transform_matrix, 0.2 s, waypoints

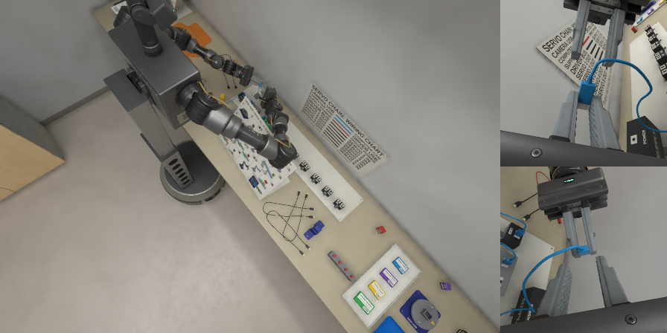R 511 -166 1057, 43 80 -42, 49 19 85, 31. L 539 -111 1030, 36 -93 0, -49 -19 -85, 15. Base. Camera -168 -750 2284, 25 21 -94, 77 -63 6
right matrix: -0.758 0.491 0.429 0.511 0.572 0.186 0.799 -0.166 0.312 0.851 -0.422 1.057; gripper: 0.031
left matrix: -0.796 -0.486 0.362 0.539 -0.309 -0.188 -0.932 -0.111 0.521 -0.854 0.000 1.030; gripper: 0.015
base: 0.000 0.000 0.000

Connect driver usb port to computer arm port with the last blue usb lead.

right matrix: -0.758 0.491 0.429 0.516 0.573 0.186 0.798 -0.159 0.313 0.851 -0.422 1.054
left matrix: -0.796 -0.486 0.362 0.539 -0.308 -0.189 -0.932 -0.110 0.522 -0.853 0.000 1.030; gripper: 0.000
